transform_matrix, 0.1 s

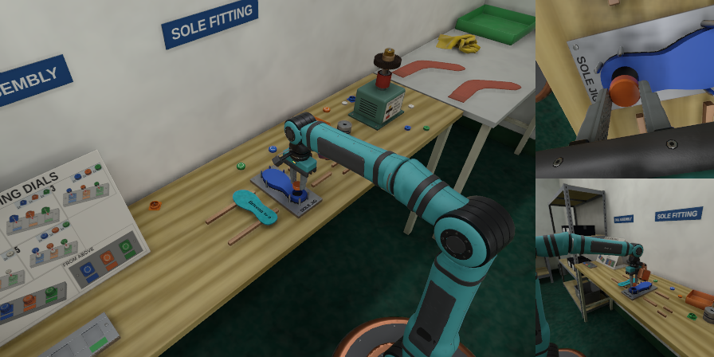R 595 -217 82, 0 0 -100, 97 -26 0, 32. Camera 176 638 976, 39 -62 -68, -85 -53 -1
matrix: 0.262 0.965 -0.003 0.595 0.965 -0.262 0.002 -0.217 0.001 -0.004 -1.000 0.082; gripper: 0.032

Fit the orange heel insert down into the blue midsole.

matrix: 0.266 0.964 0.001 0.595 0.964 -0.266 -0.001 -0.218 0.000 0.001 -1.000 0.079; gripper: 0.023
